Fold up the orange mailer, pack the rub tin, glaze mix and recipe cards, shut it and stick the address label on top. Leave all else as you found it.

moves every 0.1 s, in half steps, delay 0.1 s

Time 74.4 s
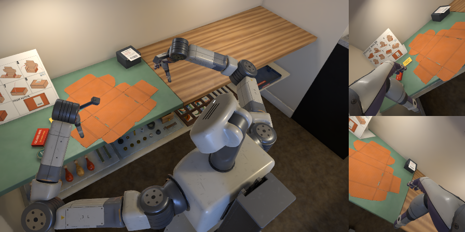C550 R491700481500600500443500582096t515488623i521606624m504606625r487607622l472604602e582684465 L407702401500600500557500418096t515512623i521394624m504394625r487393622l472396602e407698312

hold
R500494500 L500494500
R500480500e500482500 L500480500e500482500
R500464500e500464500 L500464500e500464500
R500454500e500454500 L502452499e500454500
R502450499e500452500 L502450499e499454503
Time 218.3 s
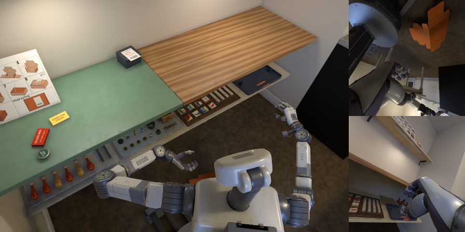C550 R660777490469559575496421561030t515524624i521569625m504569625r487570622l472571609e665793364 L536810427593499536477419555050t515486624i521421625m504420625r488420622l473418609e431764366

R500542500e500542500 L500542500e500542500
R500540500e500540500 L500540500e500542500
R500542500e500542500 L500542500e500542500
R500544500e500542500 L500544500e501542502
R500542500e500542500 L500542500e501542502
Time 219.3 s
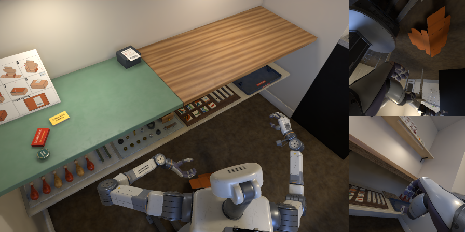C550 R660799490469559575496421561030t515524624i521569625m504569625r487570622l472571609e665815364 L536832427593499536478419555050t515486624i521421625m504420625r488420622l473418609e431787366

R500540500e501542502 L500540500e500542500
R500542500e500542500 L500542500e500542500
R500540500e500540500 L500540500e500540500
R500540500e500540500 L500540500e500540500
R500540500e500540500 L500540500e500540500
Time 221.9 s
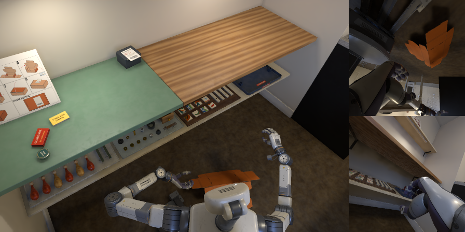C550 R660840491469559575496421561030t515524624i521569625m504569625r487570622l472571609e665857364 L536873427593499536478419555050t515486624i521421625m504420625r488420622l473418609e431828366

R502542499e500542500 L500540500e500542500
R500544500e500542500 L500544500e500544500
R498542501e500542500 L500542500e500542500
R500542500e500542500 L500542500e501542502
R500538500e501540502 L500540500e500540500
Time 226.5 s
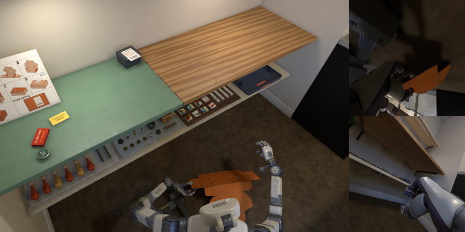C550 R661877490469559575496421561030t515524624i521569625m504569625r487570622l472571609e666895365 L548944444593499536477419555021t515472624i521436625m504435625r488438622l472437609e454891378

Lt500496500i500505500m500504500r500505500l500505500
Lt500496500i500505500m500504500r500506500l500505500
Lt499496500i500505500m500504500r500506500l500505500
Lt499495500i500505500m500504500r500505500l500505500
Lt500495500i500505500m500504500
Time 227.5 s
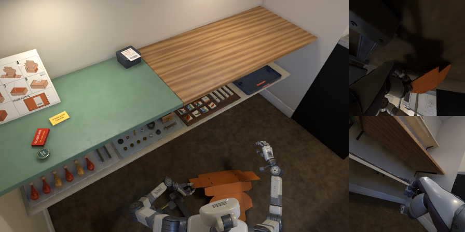C550 R661877490469559575496421561030t515524624i521569625m504569625r487570622l472571609e666895365 L548944444593499536478419555002t515465625i521448626m504447626r488448622l472447609e454891378

Lt504465483i499518492m500507495r501505498
Lt506457474i498524487m500510494r501507497
Lt506459475i499525487
Lt506460476i500526486
Lr502507497
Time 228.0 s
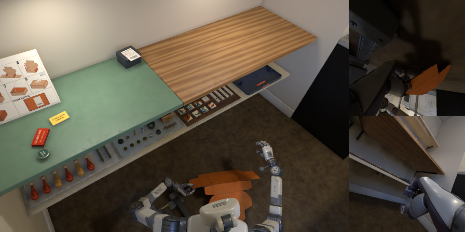C550 R661877490469559575496421561030t515524624i521569625m504569625r487570622l472571609e666895365 L548944444593499536478419555000t515459624i521448626m503448624r487449622l472450609e454891378

L500496500502500499500
L504478499504504502500
L508458502506508508500
L514436503508510512500
L517424503512512514500
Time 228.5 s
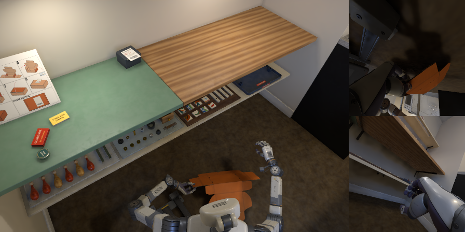C550 R661877490469559575496421561030t515524624i521569625m504569625r487570622l472571609e666895365 L549938444594501533483417553000t516459624i521448626m503448624r488450622l472450609e453888379

L519416504513516515500e485448539
L519416504512518518500
L521416503512518518500
L521418503514518517500
L524420503514518517500
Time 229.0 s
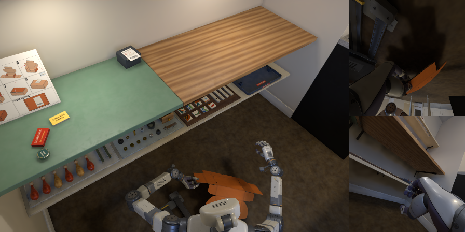C550 R661877491469559575496421561030t515524624i521569625m504569625r487570622l472571609e666895365 L554917444597514520504410544000t516460624i521447626m503449623r488451621l472450609e449876389

L524422503514516517500
L524424503514516517500
L524426503514518517500
L523430501512518518500
L524432503512516518500
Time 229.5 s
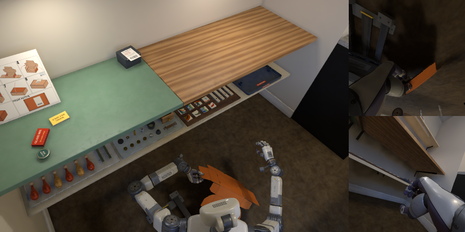C550 R661877491469559575496421561030t515524624i521569625m504569625r487570622l472571609e666895365 L560897445596529507525408529000t516460624i521447626m503449623r488451621l472450609e454866400

L524434503514516517500t504460476i498527485m502508496r500504498
L526438502514518517500
L523442501514518517500
L523444501515516519500e536450536
L523448501512516518500
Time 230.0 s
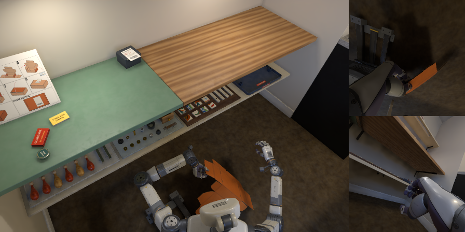C550 R661877491469559575496421561030t515524624i521569625m504569625r487570622l472571609e666895365 L566881445590544498544411512000t516460624i521448626m504449624r488451621l472450609e463855411

L526450502512516518500
L526454502512516518500
L524456500514516517500
L524456500514518517500t503460476m500507496r501505498
L526454502515518519500
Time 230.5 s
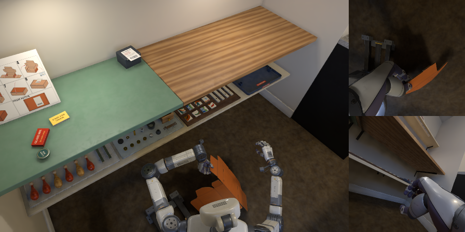C550 R660877491469559575496421561030t515524624i521569625m504569625r487570622l472571609e666895365 L572869445580560491559420494000t516460624i521448626m504449624r488450621l472450609e474843419

L527454501514516520500
L526456499512516518500
L524456500512516518500
L524454500514516517500e548444506
L526452499514516517500e544432501
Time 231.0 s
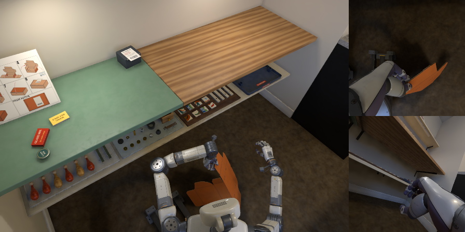C550 R661877491469559575496421561030t515524624i521569625m504569625r487570622l472571609e666895365 L578858445566574488570433474000t516460624i521448626m504449624r488451622l472450609e487830423

L525450498514516517500e543424495
L522452500511514517500e537424490
L517460500509512513500e531436489
L510478500e516462492
L503494501e505488497
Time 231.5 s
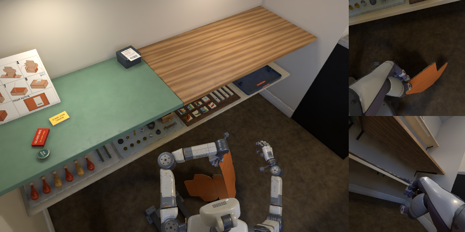C550 R661877490469559575496421561030t515524624i521569625m504569625r487570622l472571609e666895365 L583846445553584489574447458000t516460624i521448626m504449624r488451622l472450609e498812421

L498500501500500500500t502461477r501506497
hold
hold
R500496500 L500496500
R500490500e500488500 L500490500e500492500
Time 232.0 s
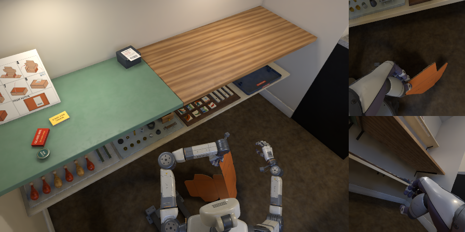C550 R661877490469559575496421561030t515524624i521569625m504569625r487570622l472571609e666895365 L583846445553584489574447458000t515460624i521448626m504449624r488451621l472450609e499810421

R500482500e500480500 L500482500e500482500
R500476500e499474498 L500476500e500476500
R500472500e500470500 L500472500e500472500
R500464500e500464500 L500464500e500464500
R500458500e500460500 L500458500e500460500
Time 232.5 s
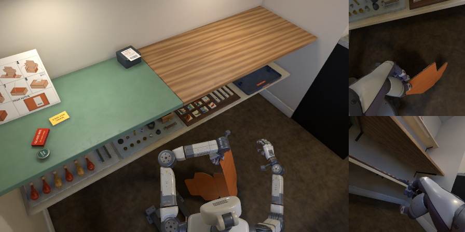C550 R661870491469559575496421561030t515524624i521569625m504569625r487570622l472571609e666890365 L583840445553584489574447458000t515460624i521448626m504449624r488451621l472450609e499805421

R500452500e501456502 L500452500e502456499
R500448500e504454502 L500446500e502454499
R500450500e503456501 L502450499e502454499
R500458500e500458500 L502458499e500458500
R500458500e500458500 L500458500e500458500
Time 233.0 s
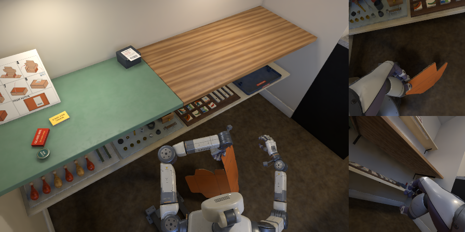C550 R661857491469559575496421561030t515524624i521569625m504569625r487570622l472571609e667878365 L584827445553584489574447458000t515460624i521448626m504449624r488451621l472450609e499793421

R500462500e499460498 L500460500t501461477i498528485m501507497e498460501
R500458500e500458500 L500456500e500458500
R500460500e500458500 L500460500e498458501
R499458498e500458500 L500458500e498458501
R500456500e500456500 L500456500e498456501
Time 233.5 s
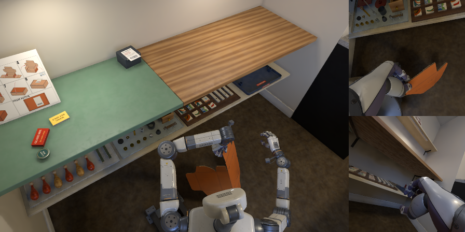C550 R661847491469559575496421561030t515524624i521569625m504569625r487570622l472571609e667867365 L584816445553584489574447458000t515460624i520448626m504449624r488451621l472450609e499782421

R500454500e500456500 L500454500e500456500
R500458500e500458500 L500458500e500458500
R500460500e500460500 L500460500e498460501
R500460500e500460500 L500460500e498460501
R500460500e500460500 L500460500e498460501
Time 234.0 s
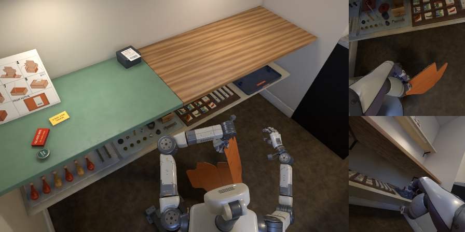C550 R661835491469559575496421561030t515524624i521569625m504569625r487570622l472571609e667855365 L584805445553584489574447458000t515460624i520448626m504449624r488451621l472450609e499771421

R500460500e500460500 L500460500e498460501
R500460500e500460500 L500460500e498460501
R500456500e500458500 L499456498e499458498
R500456500e500458500 L499456498e499458498
R500458500e500458500 L500456500e500458500
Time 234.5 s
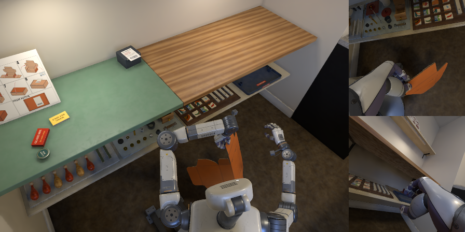C550 R661824491469559575496421561030t515524624i521569625m504569625r487570622l472571609e667844365 L583794445553584489574447458000t515460624i520448626m504449624r488451621l472450609e499760421

R500462500e500460500 L500460500e500460500
R500462500e500460500 L500460500e500460500
R500460500e500460500 L500460500e500460500
R500460500e500460500 L500460500i498529484e500460500
R500460500e500460500 L500462500e500460500
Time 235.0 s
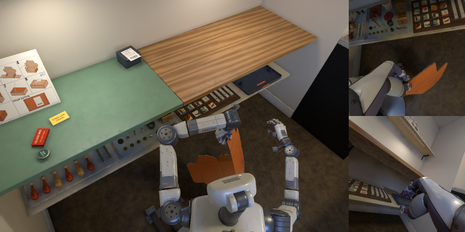C550 R661813491469559575496421561030t515524624i521569625m504569625r487570622l472571609e667834365 L583783445553584489574447458000t515460624i520448626m504449624r488451621l472450609e499749421

R500458500e500460500 L500458500e500458500
R500460500e500460500 L500458500e500460500
R500458500e500460500 L500458500e500460500
R500462500e499460498 L500462500e498462501
R500458500e500458500 L500458500e500458500
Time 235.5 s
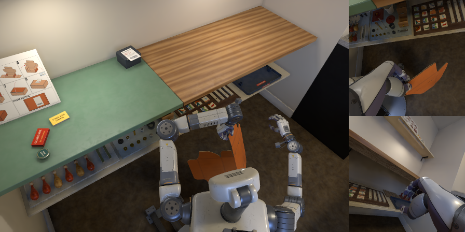C550 R661802491469559575496421561030t515524624i521569625m504569625r487570622l472571609e667823365 L584772445553584489574447458000t515460624i521448626m504449624r488451621l472450609e499738421

R500460500e500458500 L500458500e500458500
R499458498e500458500 L500456500e500458500
R499458498e500458500 L500458500e500458500
R500458500e498458501 L500460500e498458501
R500456500e498456501 L500456500e498456501
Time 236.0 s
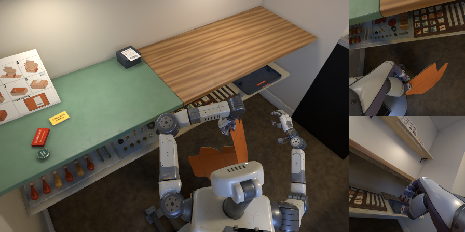C550 R660791490469559575496421561030t515524624i521569625m504569625r487570622l472571609e667812365 L584761445553584489574447458000t515460624i521448626m504449624r488451621l472450609e499727421

R500454500e500454500 L498454501e500456500
R500456500e500456500 L500456500e500456500
R500462500e500458500 L500460500e498458501
R500468500e497462499 L500468500e498462501
R500474500e497468499 L500474500e498470501
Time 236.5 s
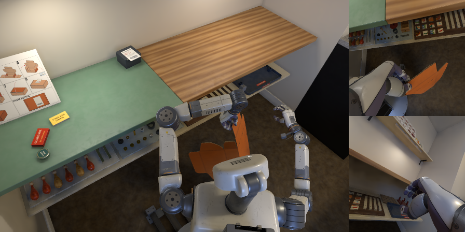C550 R661780490469559575496421561030t515524624i521569625m504569625r487570622l472571609e666800365 L584750445553584489574447458000t515460624i521448626m504449624r488451621l472450609e499715421

R500482500e497478499 L500480500e498478501
R500488500e500488500 L500486500t500462478m501506497
hold
hold
hold
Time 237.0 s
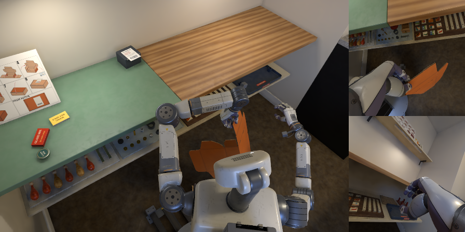C550 R660777490469559575496421561030t515524624i521569625m504569625r487570622l472571609e666795365 L584747445553584489574447458000t515460624i521448626m505449624r488451622l472450609e499710421

hold
R500496500 L499496498
R500490500e500490500 L500490500e500490500
R500482500e500480500 L500480500e500480500
R500472500e500470500 L500470500e500470500
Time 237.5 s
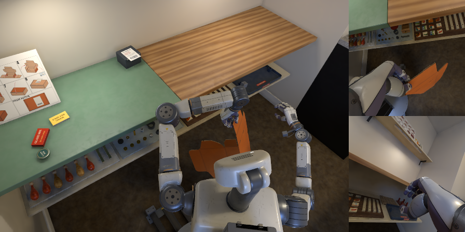C550 R661775491469559575496421561030t515524624i521569625m504569625r487570622l472571609e666794365 L584745445553584489574447458000t515460624i521448626m505449624r488451622l472450609e499710421

R500464500e500464500 L499462498e500464500
R500452500e501458502 L500454500e500458500
R500448500e504454502 L500448500e502454499
R500450500e503456501 L500450500e502454499
R500456500e500458500 L500456500e500458500
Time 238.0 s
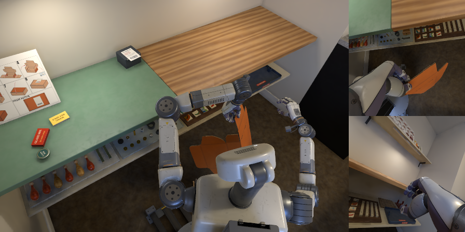C550 R661764491469559575496421561030t515524624i521569625m504569625r487570622l472571609e666784365 L583734445553584489574447458000t515460624i521448626m505449624r488451622l472450609e499700421

R500458500e500458500 L500458500e500458500
R500458500e500458500 L500458500e500458500
R500460500e500458500 L500460500e498458501
R499458498e500458500 L500458500e498458501
R499456498e500458500 L500456500e500458500
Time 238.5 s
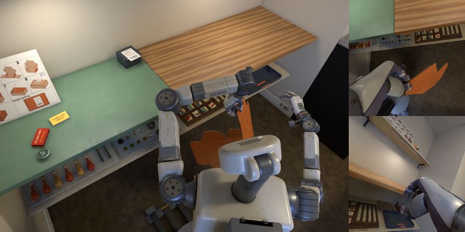C550 R661753491469559575496421561030t515524624i521569625m504569625r487570622l472571609e667773365 L584723445553584489574447458000t515460624i521448626m505449624r488451622l472450609e499688421

R500458500e500458500 L500458500e500458500
R500458500e500458500 L500458500e500458500
R500460500e500458500 L500458500i497529483m500505498e498458501
R500458500e500458500 L500456500e498458501
R500458500e500458500 L500456500e500458500
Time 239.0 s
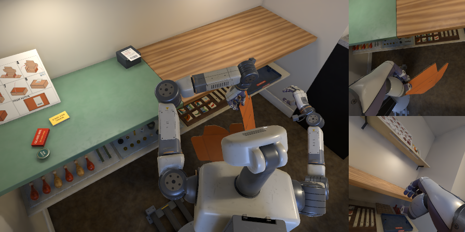C550 R661741490469559575496421561030t515524624i521569625m504569625r487570622l472571609e667762365 L584711445553584489574447458000t515460624i521448626m504448624r488451622l472450609e499677421

R500458500e500458500 L500458500e500458500
R500456500e500458500 L500456500e500458500
R500458500e500458500 L499458498e498458501
R500456500e500456500 L499458498e498458501
R500458500e500456500 L500458500e498456501
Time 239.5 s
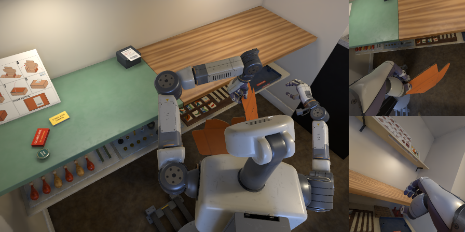C550 R661730491469559575496421561030t515524624i521569625m504569625r487570622l472571609e667750365 L583700445553584489574447458000t515460624i521448626m504448625r487450622l472450609e499666421

R500456500e500456500 L500456500e500456500
R500460500e497460499 L500460500e500458500
R500468500e496462498 L500466500e498462501
R500478500e496472498 L500478500e498472501
Re499486498 L500488500
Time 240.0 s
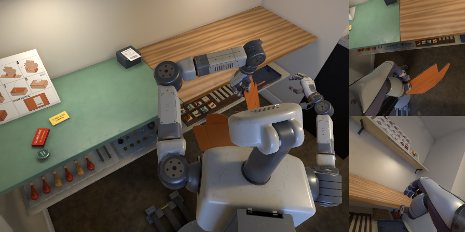C550 R661720490469559575496421561030t515524624i521569625m504569625r487570622l472571609e666739365 L584690445553584489574447458000t515460624i521448626m504448625r487450622l472450609e499654421

L498496501
hold
L500498500
hold
hold
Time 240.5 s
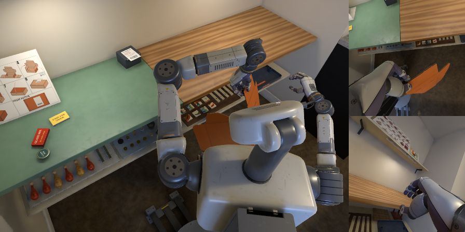C550 R661720491469559575496421561030t515524624i521569625m504569625r487570622l472571609e666737365 L583689445553584489574447458000t515460624i521448626m504448625r487450622l472450609e499653421

L497494499500508500500
R500498500 L494488499500518500500
L489482498503526501500
L486480497503530501500
L485478496503532501500
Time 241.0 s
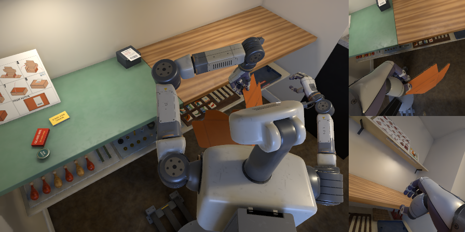C550 R661719491469559575496421561030t515524624i521569625m504569625r487570622l472571609e666737365 L582686444551584482568448448000t515460624i521448626m504448625r487450622l472450609e497652421

L486474493502532503500
L483472492504532502500e482480491
L482470491504532502500e477470487
L480468489504534502500e478470486
L479466490507534503500
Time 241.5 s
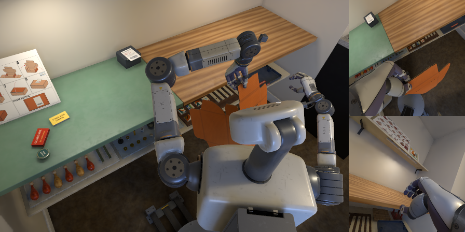C550 R661719491469559575496421561030t515524624i521569625m504569625r487570622l472571609e666737365 L577680442542586471550451428000t515460624i521448626m504448625r487450622l472450609e492649419

L480468492507532503500m500506496
L479466490507530503500
L478464489506532501500
L477462487507532503500
L475462488507532503500
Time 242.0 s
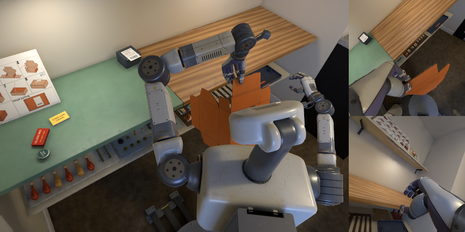C550 R661719491469559575496421561030t515524624i521569625m504569625r487570622l472571609e666737365 L571671439530589465527457414000t515460624i521448626m504449624r487450622l472450609e487645416

L477462487507532503500
L477460487506532501500e477482484
L475460488507532500500e473470478
L474460486508532502500e473474478
L473460485510532500500e474484484
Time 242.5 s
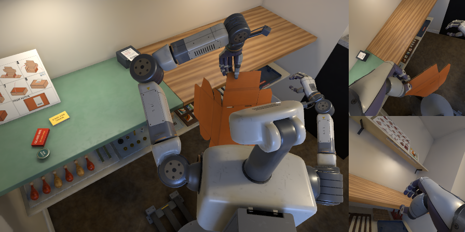C550 R661719491469559575496421561030t515524624i521569625m504569625r487570622l472571609e666737365 L564661436518592465501464407000t515460624i521449626m504449624r487450622l472450609e481641413

L475462485509532499500
L474460486509532499500
L474460486509532499500
L474462486509530499500
L475462485508530497500
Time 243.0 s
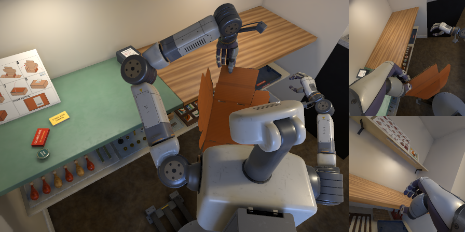C550 R661719491469559575496421561030t515524624i521569625m504569625r487570622l472571609e666737365 L556650432509595469473472408000t515460624i521448626m504449624r487450622l472450609e475638409

L475462485508532497500
L474464486508532497500
L475464485509530496500
L475464485509530496500t500462479i497530483m501506498r501507496
L477466487508532494500
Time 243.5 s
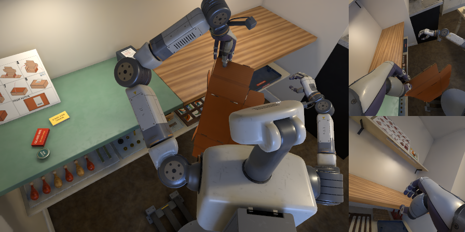C550 R661719491469559575496421561030t515524624i521569625m504569625r487570622l472571609e666737365 L550641428503597475447481417000t515460624i521449626m504449624r487450622l472450609e470639407

L477468487508532494500
L476468490507530493500
L478470489507530493500e486502493
L479472487507532493500
L480472489507532493500
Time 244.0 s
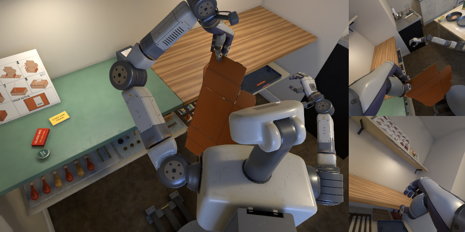C550 R661719491469559575496421561030t515524624i521569625m504569625r487570622l472571609e666737365 L543632425503598482424490435000t515461624i521449626m504449624r487451621l472450609e466640406

L482474491506530491500
L483476492508530490500
L483478492506530491500
L484482491505530489500
L488484493503526491500
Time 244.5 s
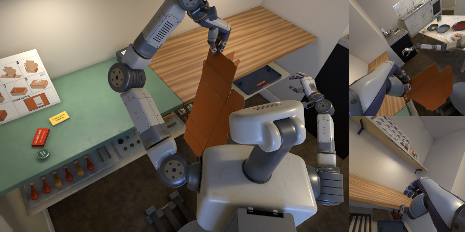C550 R660719491469559575496421561030t515524624i521569625m504569625r487570622l472571609e666737365 L539626423507599487409501459000t515460624i521449626m504449624r487451621l472450609e465642406

L492490496503518493500
hold
hold
L500498500
B500500504
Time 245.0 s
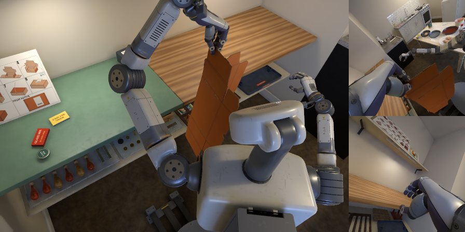C550 R661719491469559575496421561030t515524624i521569625m504569625r487570622l472571609e666737365 L537624422509599488405505469000t515460624i521449626m504449625r487451621l472450609e464644407

B500500513
B500500525
B500500536
B500500547
L497500499 B500500557
